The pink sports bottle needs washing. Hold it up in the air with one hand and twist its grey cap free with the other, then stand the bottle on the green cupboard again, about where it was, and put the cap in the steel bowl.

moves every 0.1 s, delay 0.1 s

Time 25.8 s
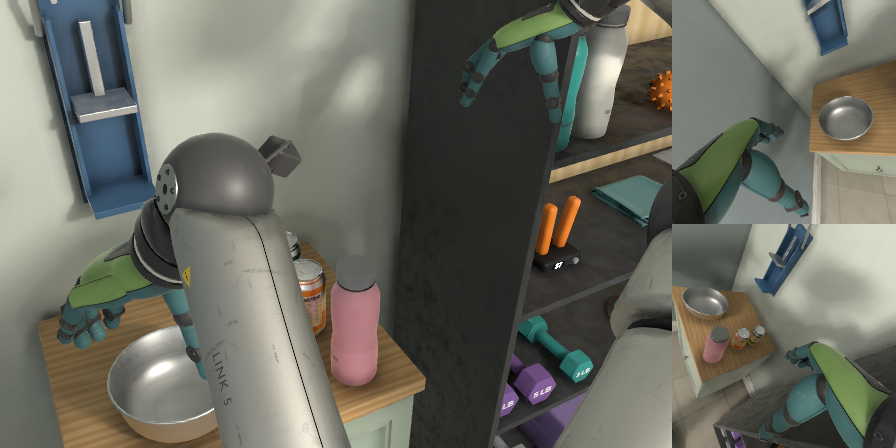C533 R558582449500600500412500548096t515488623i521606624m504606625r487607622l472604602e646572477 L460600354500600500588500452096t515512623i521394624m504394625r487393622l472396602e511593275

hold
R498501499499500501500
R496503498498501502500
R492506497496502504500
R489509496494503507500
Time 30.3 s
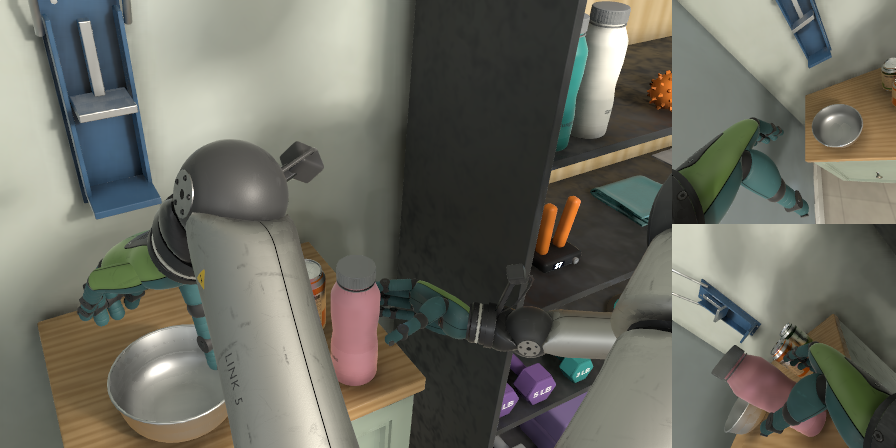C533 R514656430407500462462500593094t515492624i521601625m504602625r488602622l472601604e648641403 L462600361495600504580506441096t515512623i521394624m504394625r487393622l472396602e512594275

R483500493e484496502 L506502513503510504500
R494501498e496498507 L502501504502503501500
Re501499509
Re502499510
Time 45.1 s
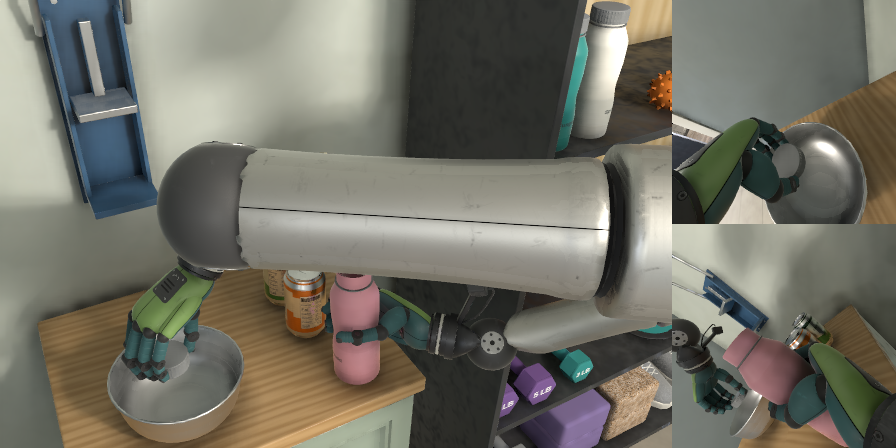C533 R501656426407499463463498593035t516517623i521572624m504563623r488565621l473577608e633632423 L446653407500600500578500562045t515482624i522421626m504422626r488431621l472427609e481560350

Rt500500499i500501500m500503500r500502500l500502500 L500524503
Rt500499500i500501500m500503500r500502500l500503500 L500530503
Rt500496500i500505500m500508500r500506500l500505500 L500533502e506517514
Rt500488501i500513501m500517502r500513501l500510501 L500531501t505465489i498523495r499501500
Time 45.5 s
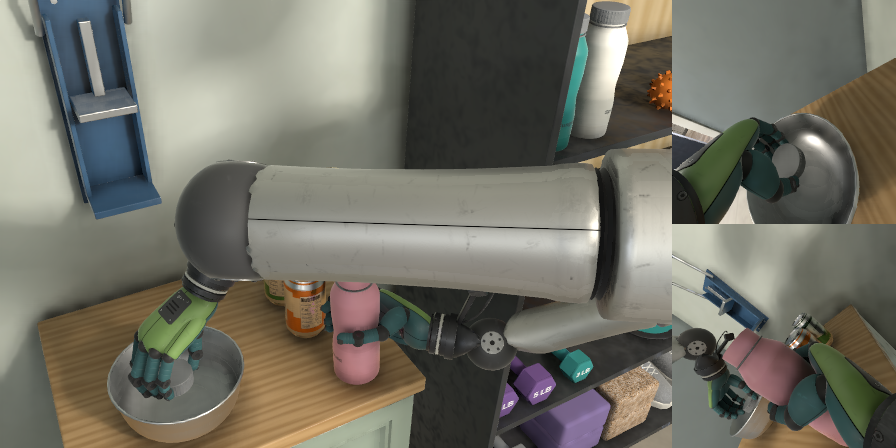C533 R501656426407499463463498593040t516515623i522575624m504566623r488568621l473581608e633632423 L446664408500600500578500562045t515482624i522421626m504422626r488431621l472427609e482566354

Rt499483501i500519501m500522502r500519501l500509500 L500526500
Rt499483501i500518501m500524502r500524501l500513497 L500520500
Rt500485499i499513500m500521500r500518500l500510496 L500514500t503464489r500499500
Rt500492500r500514499l499511495 L500509500
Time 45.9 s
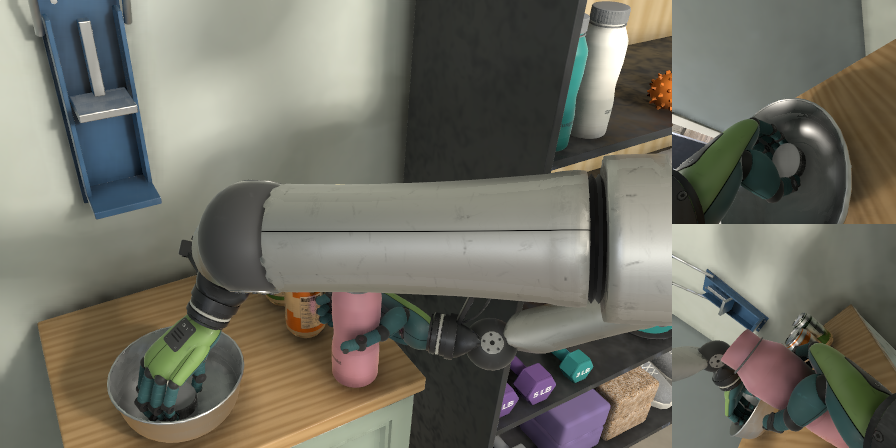C533 R501656426407499463463498593082t515496624i522595626m504592626r488591622l473593608e633632423 L446675408500600500578500562045t517482624i521421626m504422626r487432621l472427609e485573359

Rt500497500i500505500r500509499 L500506500
Ri500503500 L500503500
Rm500501500 L500501500t501465488r500501500
hold
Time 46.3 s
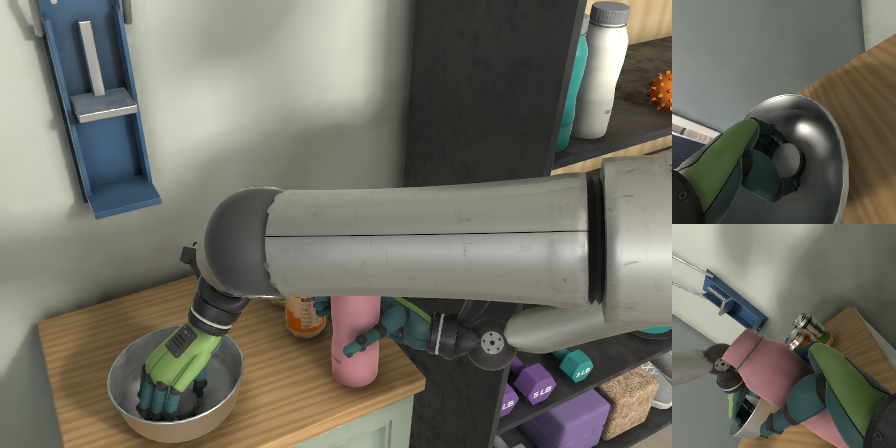C533 R501656426407499463463498593096t515491624i521602625m504602625r488603621l472602604e633632423 L446677408500600500578500562045t517482624i521421626m504422626r487431621l472427609e486575360

hold
R504500501 Lt501481496i500512498m501507498
R507500503 Lt501500500i500500501m500501500r500499500
R511500505 Lt501501500i500499500m500499500r500498500l500499500
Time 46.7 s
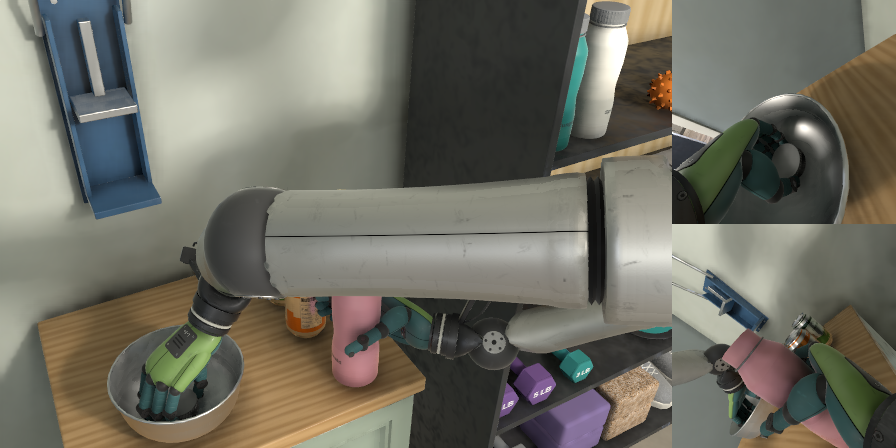C533 R502656426407499463463498593096t515491624i521602625m504602625r488603621l472602604e634633423 L446677408500600500578500562046t516482624i521421626m504422626r487432621l472427609e486575360

R514500506 Lt501501500i499498500m500498500r500497500l500498500
R519499507 Lt500501500i500498500m500498500r500497500l500497500
R524497509 Lt500502500i500497500m500497500r500497500l500496500
R529495512 Lt500510500i500492500m500493500r500487500l500488500
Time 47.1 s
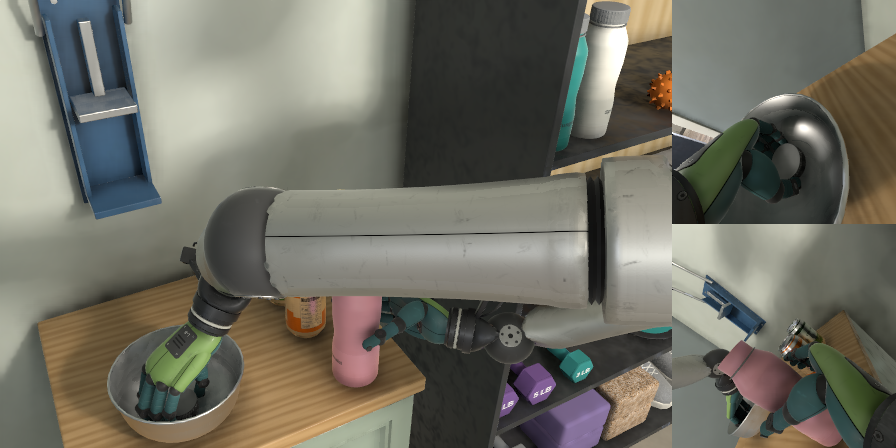C533 R509655429407499463463498593096t515491624i521602625m504602625r488603621l472602604e641634425 L446677408500600500578500562051t517485624i521418626m504419626r487428621l472424609e486575360

R532493513 L500499500t499512500i500490500m500490500r500486501l500486500
R534490513e536498513 L500496500t499508500i500494500m500494500r500486500
R532488512e534496512 L500491500i500498499r500493500
R527489511 L500486500i500501499l500499500
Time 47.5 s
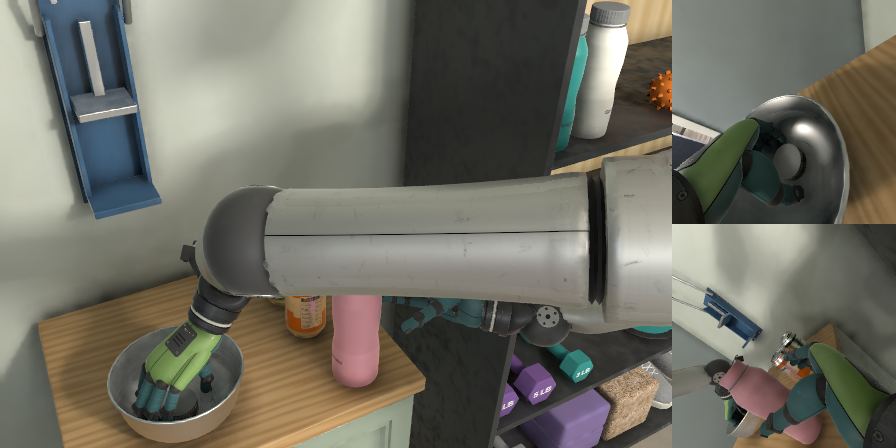C533 R523652434407499463463498593096t515491624i521602625m504602625r488603621l472602604e656635429 L446676408500600500578500562071t516496624i521409626m504411626r487413622l472410609e485575359

R521490509 L500481500t499499500i500502500m500501500
R515493506500500501500 L500474500e494481492
R509495503 L500467500i500501500
R504497501 L501460499
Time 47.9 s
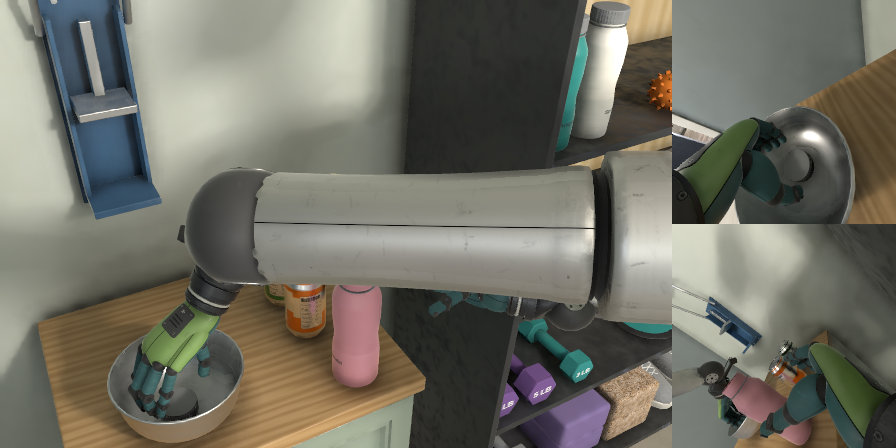C533 R532648438407499463463498593096t515491624i521602625m504602625r488603621l472602604e666634431 L446666408500600500578500562069t515495624i521411626m504411626r487412622l472409609e483569357

L502455497
L505454491e493473477
L508456485e494473473
L509462484
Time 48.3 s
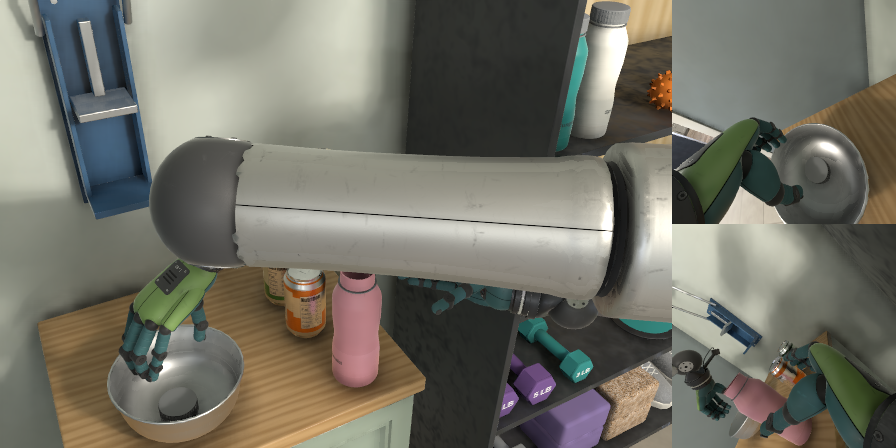C533 R532647438407498463463498593096t515491624i521602625m504602625r488603621l472602604e667633432 L447646406500600500578500562068t515495624i521412625m504412626r487412622l472409609e480558348

L508468486
L506478490
L503487494
L501494497
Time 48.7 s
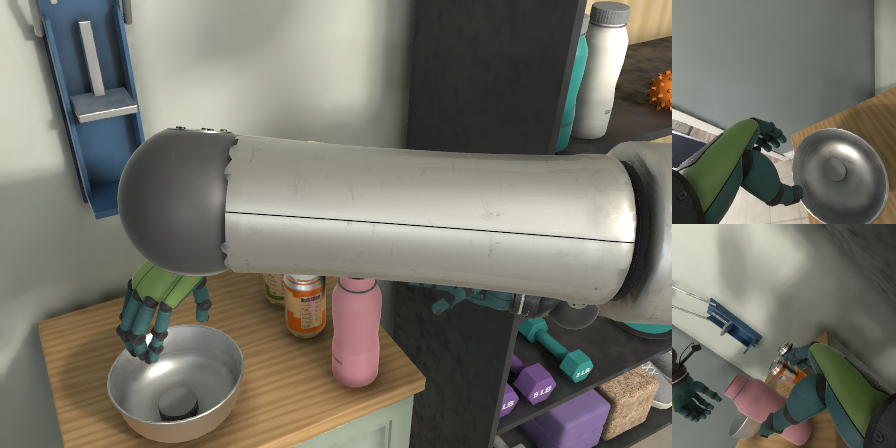C533 R532647438407498463463497593096t515491624i521602625m504602625r488603621l472602604e667633432 L450634400499600500578500562068t515495624i521412625m504412626r487412622l472409609e479551338

hold
hold
hold
hold
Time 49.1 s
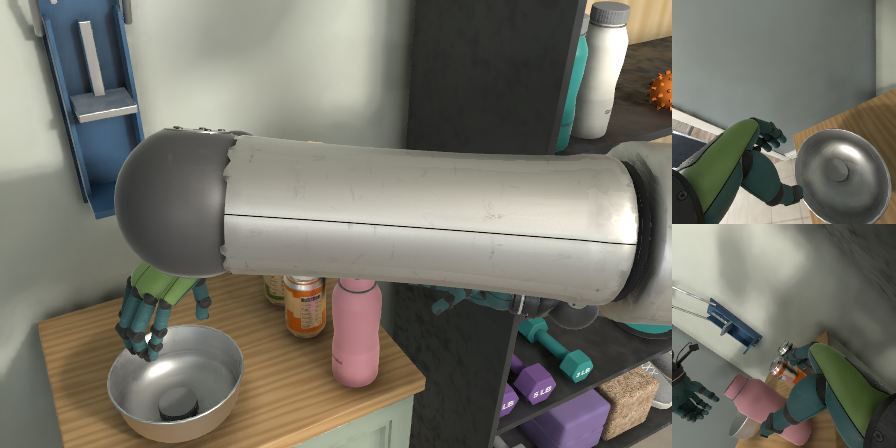C533 R532647438407498463463498593096t515491624i521602625m504602625r488603621l472602604e667633432 L450633399500600500578500562068t515495624i521412625m504412626r487412622l472409609e479551336

hold
hold
hold
hold
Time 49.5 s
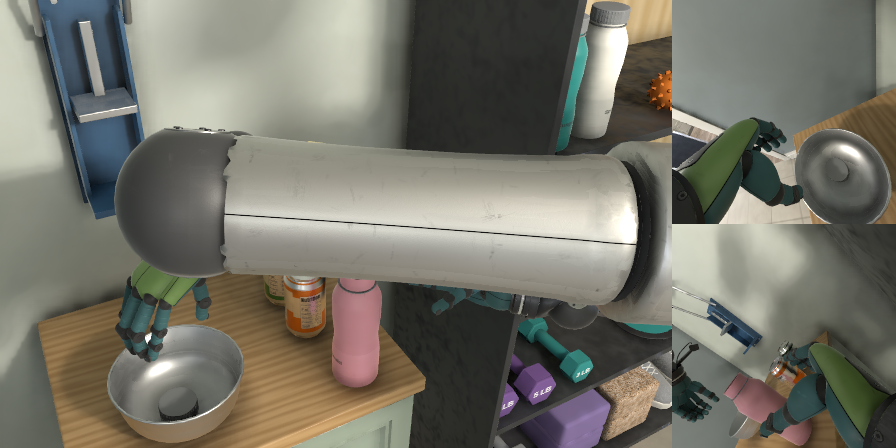C533 R532647438407498463463498593096t515491624i521602625m504602625r488603621l472602604e667633432 L450633399500600500578500562068t515495624i521412625m504412626r487412622l472409609e479551337

hold
hold
hold
hold
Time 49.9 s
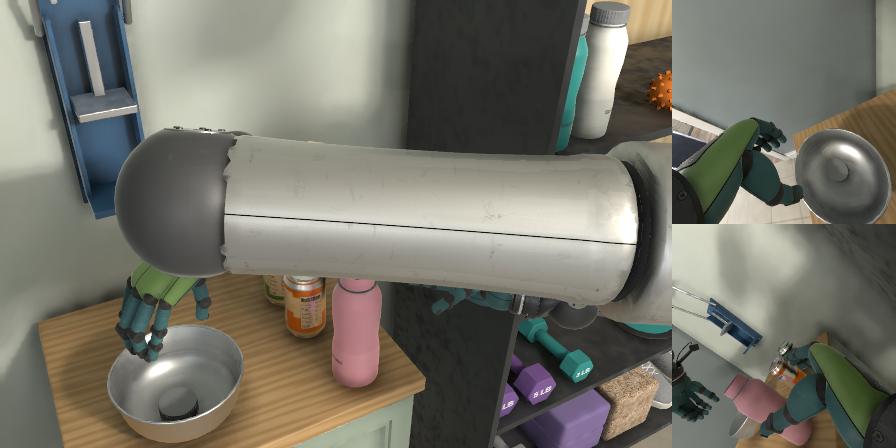C533 R532647438407498463463498593096t515491624i521602625m504602625r488603621l472602604e667633432 L450633399500600500578500562068t515495624i521412625m504412626r487412622l472409609e479551337

hold
hold
hold
hold
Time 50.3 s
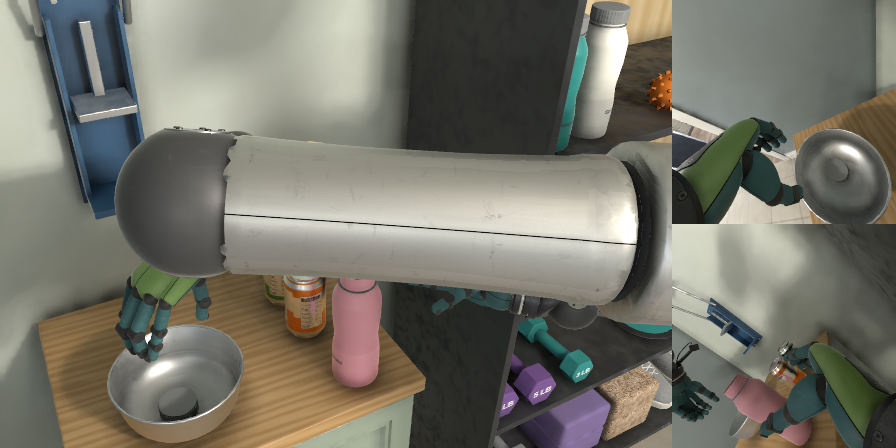C533 R532647438407498463463498593096t515491624i521602625m504602625r488603621l472602604e667633432 L450633399500600500578500562068t515495624i521412625m504412626r487412622l472409609e479551337

done
